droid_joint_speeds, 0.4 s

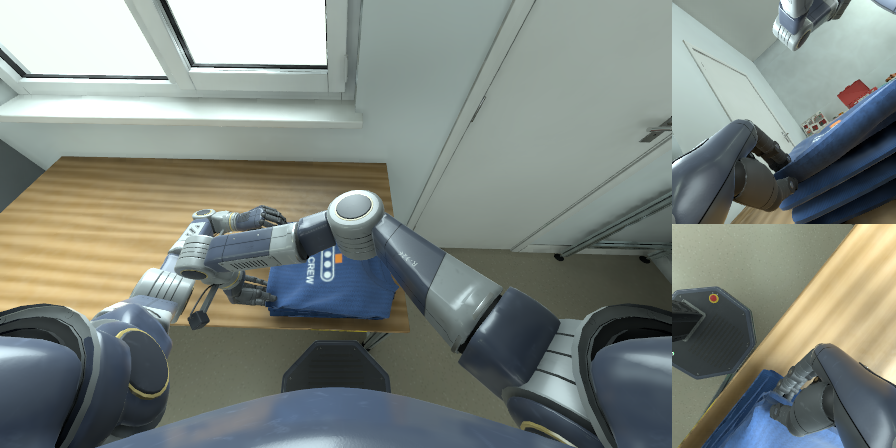R joints -41 73 -94 49 80 -86 2, 269 181 880, -1 -74 -68, 1 68 -74, 5, tips 14 31 125, 21 51 126, 6 51 125, -13 51 121, -28 53 109. L joints 37 45 -53 24 123 -105 -119, 483 172 880, -1 -82 -58, 1 58 -82, 4, tips 15 -35 124, 21 -54 126, 5 -53 127, -13 -53 122, -29 -53 110. Torso joints 638. Base. Head 0 56. Camera 105 3 1487, 56 0 -83, 0 -100 0

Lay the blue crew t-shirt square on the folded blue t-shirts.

[0.05, 0.01, 0.00, 0.10, -0.02, 0.01, 0.04, 0.72, -0.003, -0.052, 0.012, 0.001, 0.044, 0.003, -0.002, 0.036, 0.003, 0.000, 0.027, 0.001, 0.002, 0.022, -0.001, 0.06, -0.02, 0.00, 0.13, -0.02, 0.04, 0.09, 0.71, -0.005, 0.055, 0.015, 0.001, -0.047, 0.004, 0.000, -0.034, 0.001, 0.002, -0.023, 0.000, 0.003, -0.020, -0.003, 0.000, 0.000, 0.000, 0.000, 0.00, 0.00]
